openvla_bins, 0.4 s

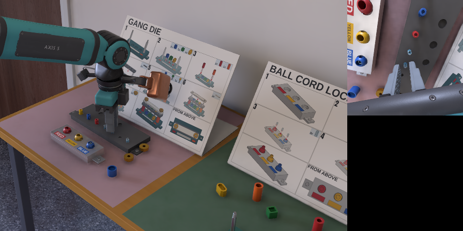R -167 26 1418, -3 84 54, 24 -52 82, 18. Camera 837, 3 -84 -54

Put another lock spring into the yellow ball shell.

128 131 130 128 128 128 43
